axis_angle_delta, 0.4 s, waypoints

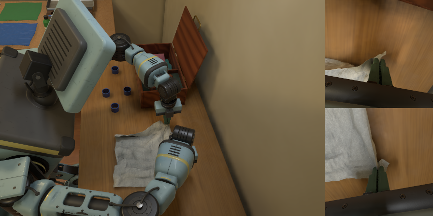R 576 -142 51, 5 -9 -100, 100 0 5, 2. L 574 112 51, 4 0 -100, 100 -1 4, 2. Base. Camera 356 -593 959, 17 65 -74, 98 -18 7

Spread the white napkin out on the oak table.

right position: 2.5 0.1 -2.0; rotation: -0.19 -0.98 0.02 1.2; gripper: 0.3
left position: 2.6 0.0 -2.1; rotation: -0.13 -0.99 0.00 1.0; gripper: 0.3
base: 0.0 0.0 0.0
